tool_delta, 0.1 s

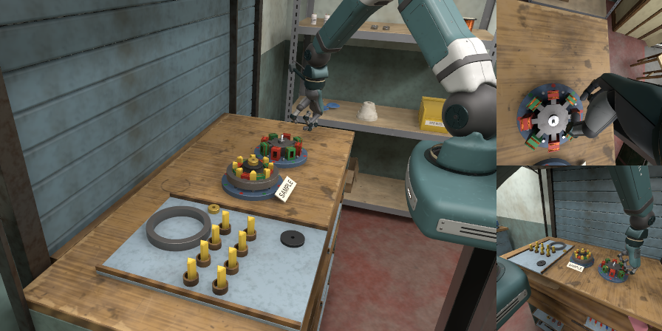R 176 472 1193, -54 80 -27, 71 60 36, 16, tips 17 25 107, 17 73 109, 5 40 64. Base. Camera 571, 1 46 89, 100 -3 0

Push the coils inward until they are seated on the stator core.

R494490504500522529501t500500500i500500500m500500500 B500500500
